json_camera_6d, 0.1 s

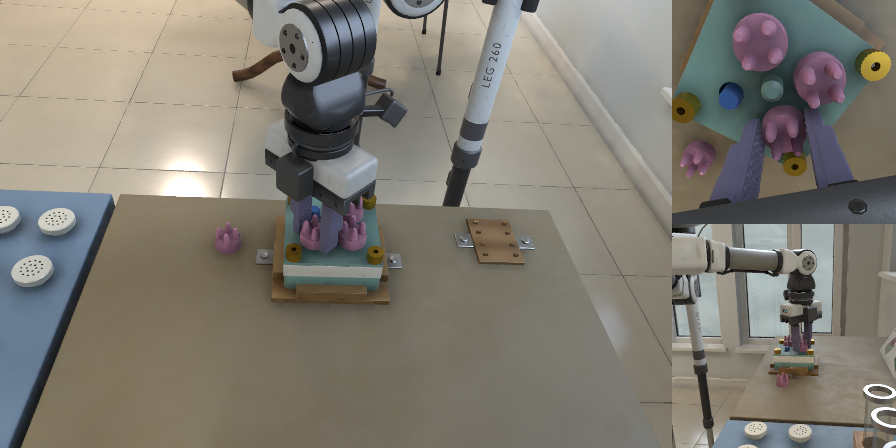R -23 8 594, -7 72 69, 73 51 -46, 30. Base. Camera 489, 8 -72 -69
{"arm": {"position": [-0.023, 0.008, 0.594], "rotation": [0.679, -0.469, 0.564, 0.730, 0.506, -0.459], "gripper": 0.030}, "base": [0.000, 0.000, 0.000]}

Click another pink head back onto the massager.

{"arm": {"position": [-0.023, 0.006, 0.592], "rotation": [0.680, -0.472, 0.561, 0.730, 0.508, -0.457], "gripper": 0.000}, "base": [0.000, 0.000, 0.000]}
